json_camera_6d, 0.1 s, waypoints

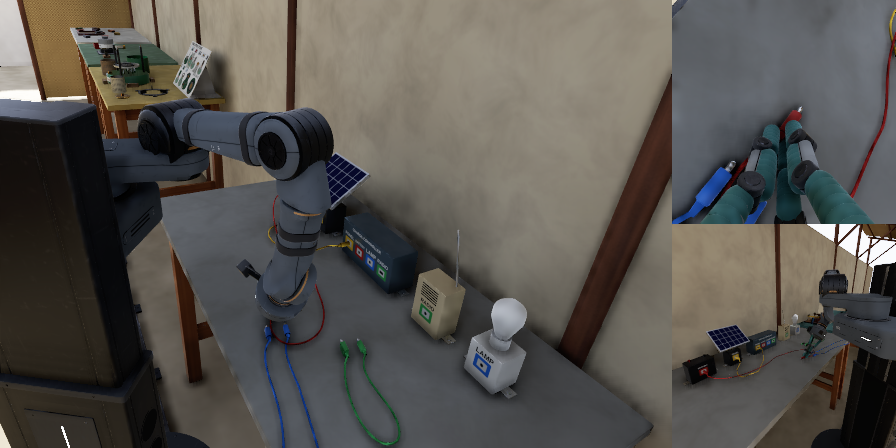R -143 193 1023, -22 35 91, -14 -94 32, 8. Base. Camera 690, 7 -87 -48
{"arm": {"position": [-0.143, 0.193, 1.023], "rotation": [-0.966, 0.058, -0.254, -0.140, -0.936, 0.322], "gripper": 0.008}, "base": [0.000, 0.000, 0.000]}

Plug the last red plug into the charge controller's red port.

{"arm": {"position": [-0.140, 0.176, 1.016], "rotation": [-0.970, 0.049, -0.240, -0.127, -0.938, 0.322], "gripper": 0.000}, "base": [0.000, 0.000, 0.000]}
